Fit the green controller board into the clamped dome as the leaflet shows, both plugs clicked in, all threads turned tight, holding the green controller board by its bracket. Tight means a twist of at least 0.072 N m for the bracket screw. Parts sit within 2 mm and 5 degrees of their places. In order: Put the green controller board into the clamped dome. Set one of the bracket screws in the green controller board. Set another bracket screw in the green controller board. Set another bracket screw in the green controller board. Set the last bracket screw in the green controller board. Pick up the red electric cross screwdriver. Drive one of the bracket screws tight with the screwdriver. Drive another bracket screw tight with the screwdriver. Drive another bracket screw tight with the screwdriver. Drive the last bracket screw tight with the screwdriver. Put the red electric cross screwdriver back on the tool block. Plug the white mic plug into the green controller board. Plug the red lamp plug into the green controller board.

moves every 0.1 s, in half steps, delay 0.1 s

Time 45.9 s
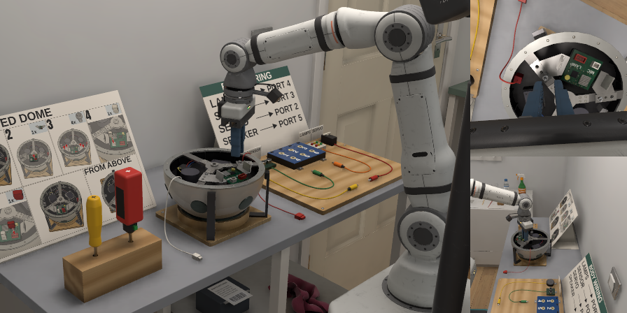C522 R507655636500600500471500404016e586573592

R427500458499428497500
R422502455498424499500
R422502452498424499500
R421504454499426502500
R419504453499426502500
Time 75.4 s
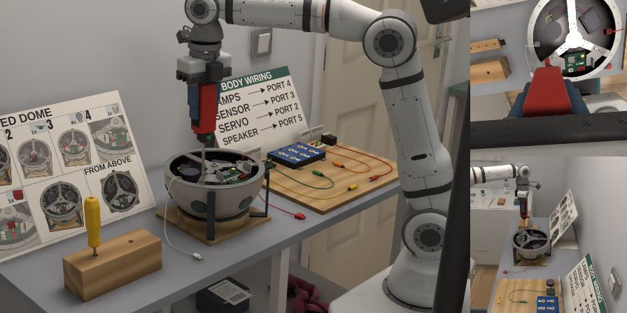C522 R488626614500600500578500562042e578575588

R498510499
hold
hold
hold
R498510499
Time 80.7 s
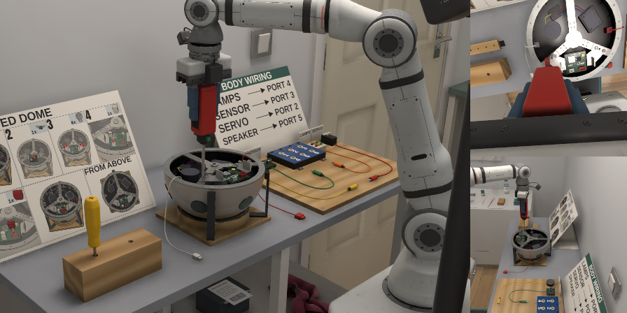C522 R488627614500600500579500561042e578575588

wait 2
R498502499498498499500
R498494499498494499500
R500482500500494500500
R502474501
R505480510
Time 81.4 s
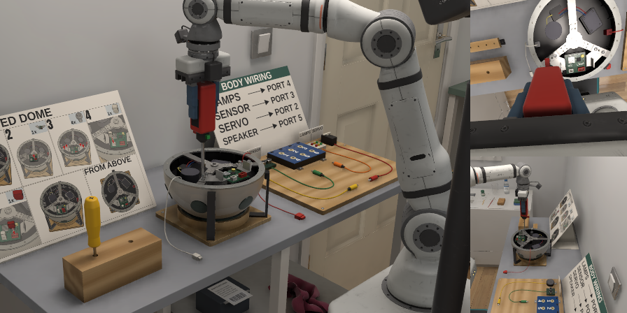C522 R488625614500600500577500563042e578575588

R506494520
R507502523
R508502521
R504500512
R503498507
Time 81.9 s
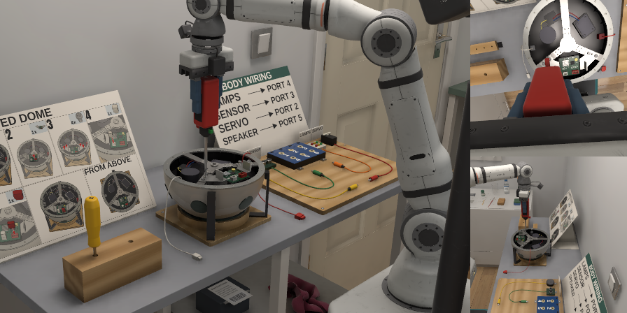C522 R490624618500600500577500563042e578575589

hold
hold
hold
hold
hold
hold
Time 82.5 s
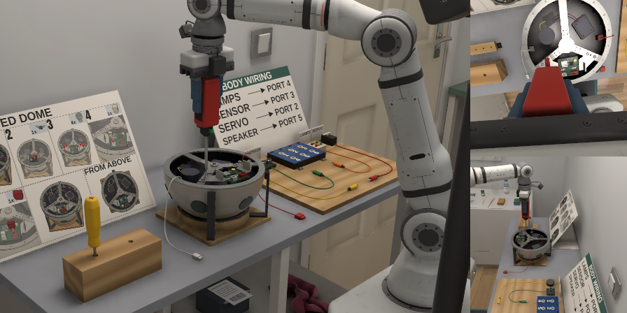C522 R490624619500600500577500563042e578575589

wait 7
R500500500
R500506500
R500510500
R500510500
R500512500
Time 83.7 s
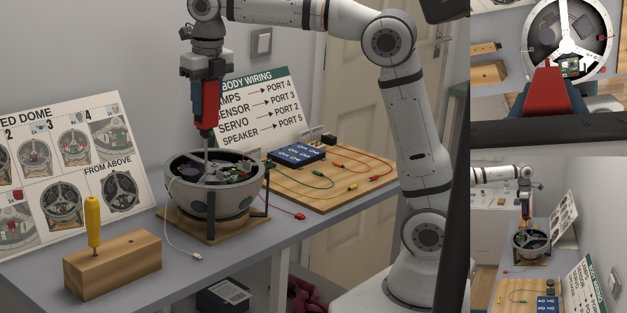C522 R490626619500600500577500563042e578575589

R500512500
hold
hold
hold
hold
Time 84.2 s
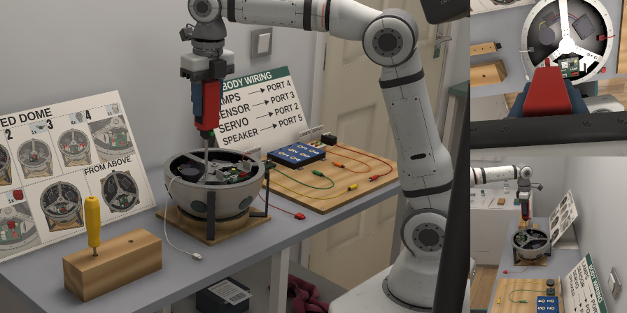C522 R490626619500600500577500563042e578575589

hold
hold
R499510502498502499500
hold
hold
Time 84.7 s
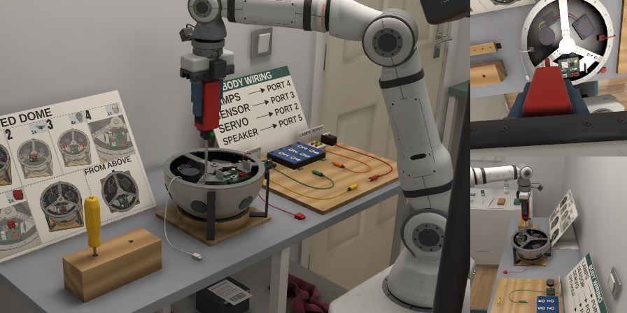C522 R490626619500600500578500563042e578575589

hold
R498510499
hold
hold
hold
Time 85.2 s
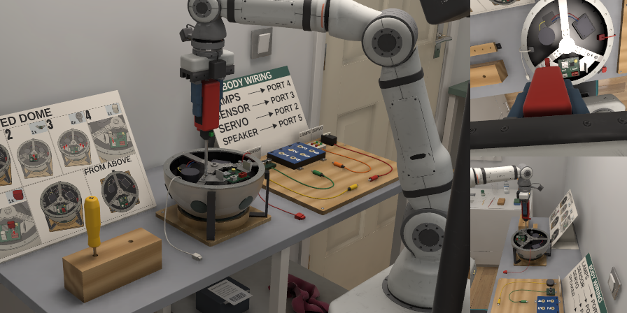C522 R490626619500600500578500563042e578575589

hold
R498510499
hold
R500510500500502500500
hold
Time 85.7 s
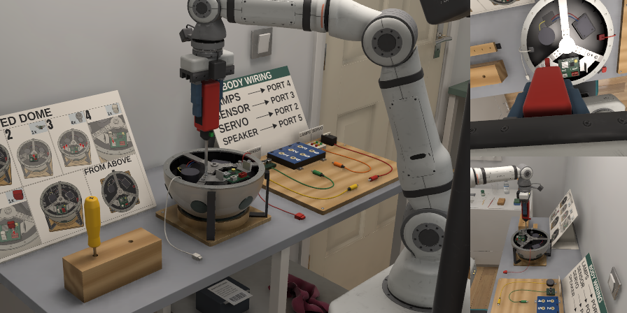C522 R490626619500600500578500563042e578575589

hold
R497510501
hold
hold
R500510500
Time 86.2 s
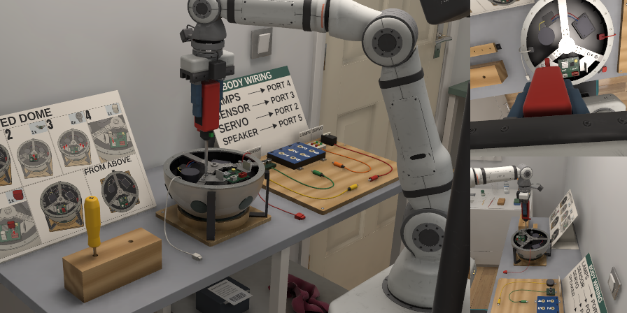C522 R490626619500600500578500562042e578575589

hold
hold
R497510501
hold
hold
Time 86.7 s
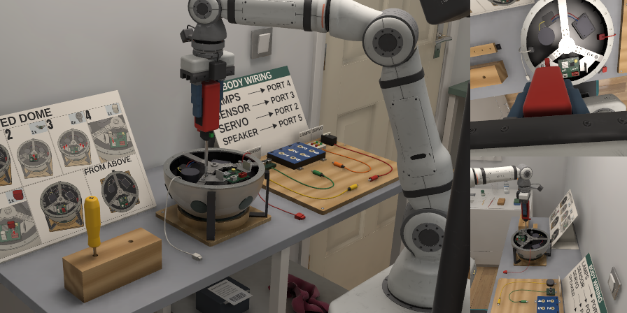C522 R490627619500600500578500562042e578575589

R500510500
hold
R500510500498502499500
hold
hold
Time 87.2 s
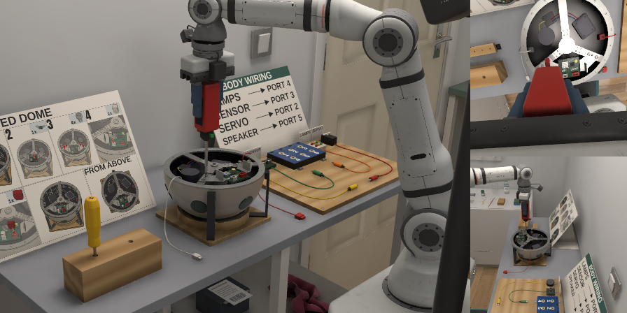C522 R490627619499600500579500562042e579575589

hold
R498512499
hold
R498510499
hold
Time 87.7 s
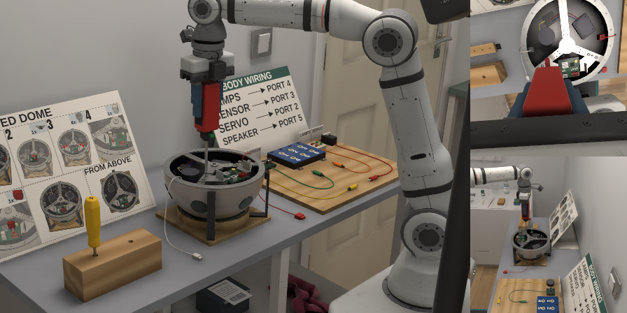C522 R490627619500600500578500562042e578575589

hold
hold
R500510500500506500500
hold
hold
R497510501498506499500
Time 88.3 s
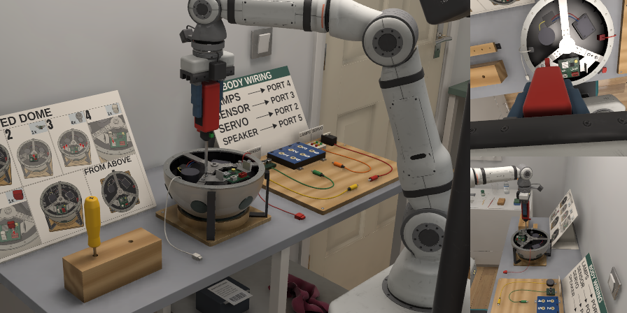C522 R490627619499600500578500563042e578575589

hold
hold
R500512500
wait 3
R498502499498500499500
R498492499498496499500
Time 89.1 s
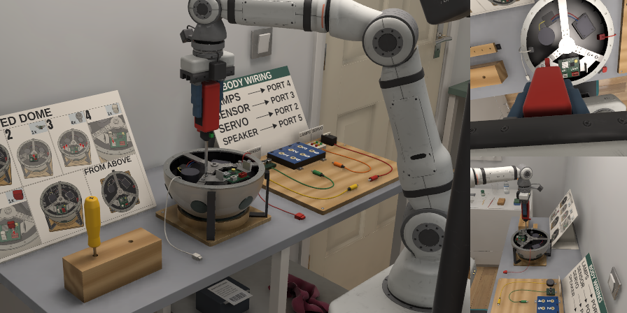C522 R490627619500600500578500562042e578575589

R500472500500496500500
R505456503
R525466520
R543486541
R556494551
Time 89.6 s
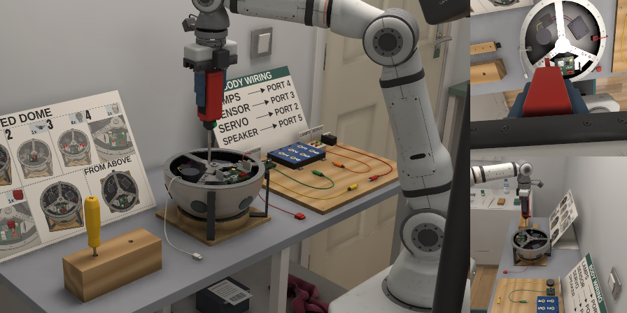C522 R493621622500600500577500564042e579574590

R557496552
R556496551
R552498549
R539506536500502500500
R521516520
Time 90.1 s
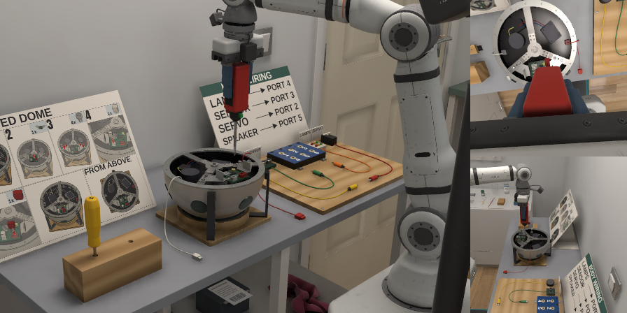C522 R506620634499600500577501564042e588572590

R509514508
R505506503
hold
hold
hold
hold
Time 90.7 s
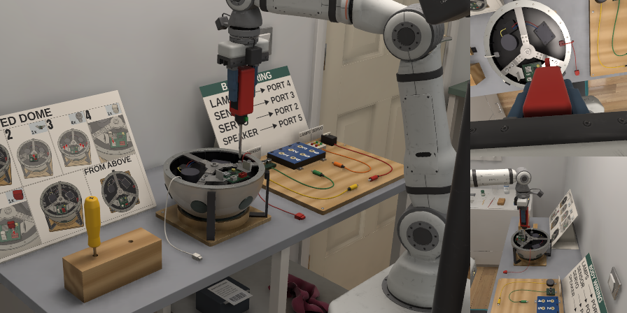C522 R509623637499600500578500563042e590572590

R500500500
R502504501
R502508501
R503508499
R503510499
R503510499
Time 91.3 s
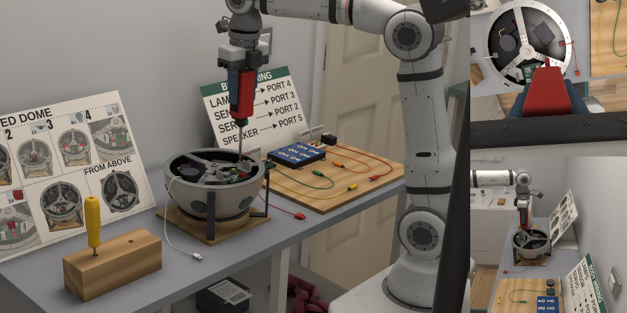C522 R509625637499600500578501563042e590572590

R500512500
R500512500499500497500
hold
hold
hold
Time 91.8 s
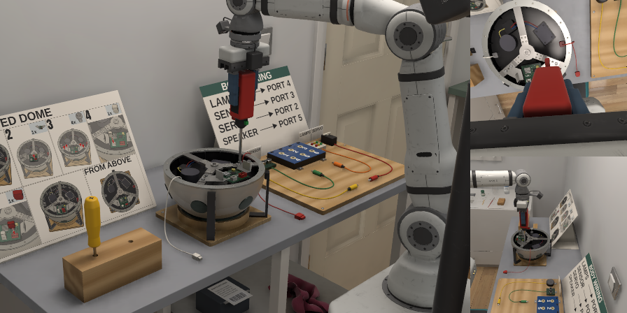C522 R509626637499600500578501563042e590572590

R499510502
hold
hold
hold
R500510500
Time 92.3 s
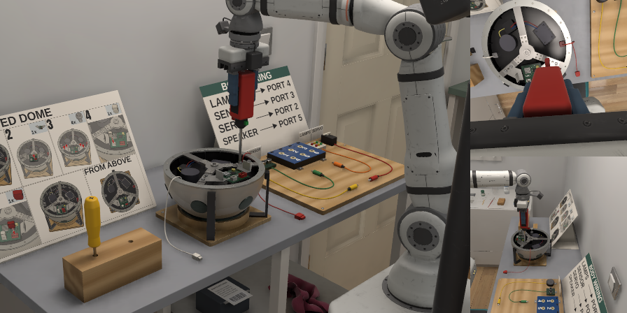C522 R509626637499600500578501563042e590572590

hold
hold
hold
R500510500
R500510500498502499500
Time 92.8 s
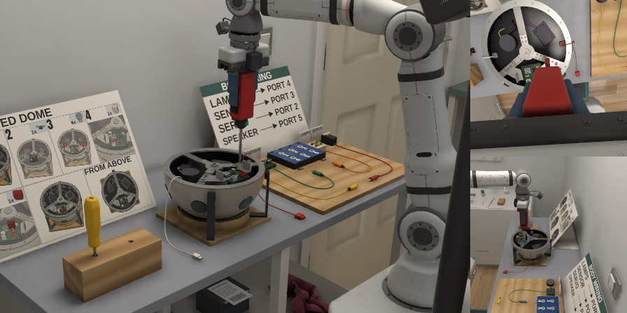C522 R509626637499600500578501563042e590572590

hold
R500510500
hold
R500512500
hold
